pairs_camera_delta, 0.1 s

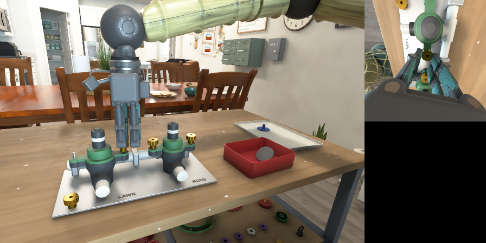R -124 35 478, -3 95 31, -13 -31 94, 24. Camera 1105, 4 -95 -31

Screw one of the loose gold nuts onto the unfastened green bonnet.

position x=-1 y=+3 z=-6 rotation rx=-0.9 ry=+24.2 rz=+7.9 grip=-6
